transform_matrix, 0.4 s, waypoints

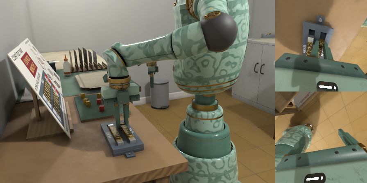R 250 -442 745, 0 1 -100, -1 -100 -1, 110. L 360 428 856, 0 2 -100, -93 -35 -1, 16. Base. Camera 270 1151 1181, 5 -95 -29, -100 -3 -5
right matrix: 1.000 -0.006 -0.001 0.250 -0.006 -1.000 0.009 -0.442 -0.001 -0.009 -1.000 0.745; gripper: 0.110
left matrix: 0.355 -0.935 -0.001 0.360 -0.935 -0.355 0.018 0.428 -0.017 -0.006 -1.000 0.856; gripper: 0.016
base: 0.000 0.000 0.000

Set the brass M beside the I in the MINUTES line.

right matrix: 1.000 -0.001 0.000 0.250 -0.001 -1.000 0.000 -0.443 0.000 0.000 -1.000 0.745
left matrix: 0.354 -0.935 -0.002 0.360 -0.935 -0.354 0.019 0.427 -0.019 -0.005 -1.000 0.856; gripper: 0.026
